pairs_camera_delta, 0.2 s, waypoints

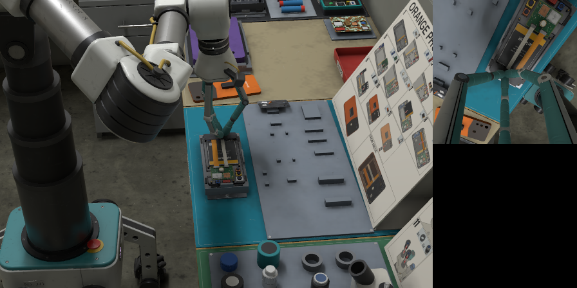R 11 -27 1515, 7 78 62, -99 10 -1, 0, tips 0 -6 200, 5 2 200, -5 2 200. Base. Camera 958, 0 -78 -62

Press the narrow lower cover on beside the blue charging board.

position x=+0 y=+7 z=+5 rotation rx=+0.0 ry=-0.4 rz=+0.5 grip=+1 thumb thumb_x=+0 thumb_y=+6 thumb_z=-2 index index_x=-7 index_y=-4 index_z=-3 middle middle_x=+7 middle_y=-4 middle_z=-3 | base forward=+0 left=+1 turn_left=+0.0
